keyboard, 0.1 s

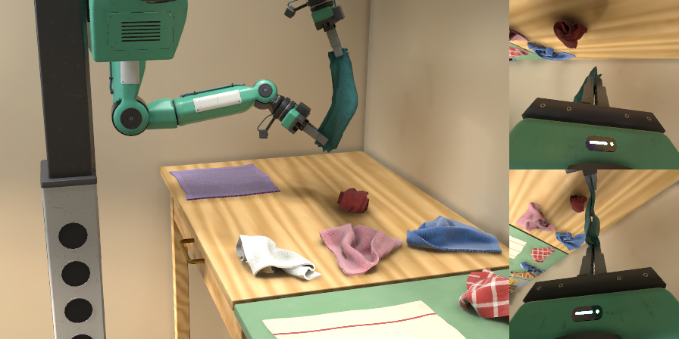R 222 290 1979, 36 93 -11, 26 1 97, 4. L 191 537 2002, 80 57 -21, 25 1 97, 4. Base. Camera 846, 0 30 95, 100 0 0

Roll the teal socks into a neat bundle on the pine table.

R> r1 x1 L> r1 s1 i2 e1 l2 x2
